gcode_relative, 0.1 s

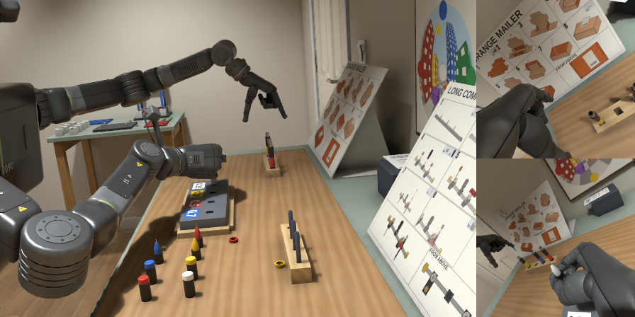R 491 108 111, 6 96 -28, 100 -7 0, 0, tips 14 49 120, 17 56 125, 6 42 78, -10 41 57, -22 40 52. L 644 418 140, 0 0 -100, -100 0 0, 71, tips 16 12 123, 16 -104 124, 6 -44 74, -10 -40 66, -22 -39 60. Base. Camera 581 -996 371, -2 97 -24, 100 0 -10

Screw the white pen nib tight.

T2 G91 G1 X0.0 Y0.0 Z0.0 A0.0 B0.0 C0.0 S71.4
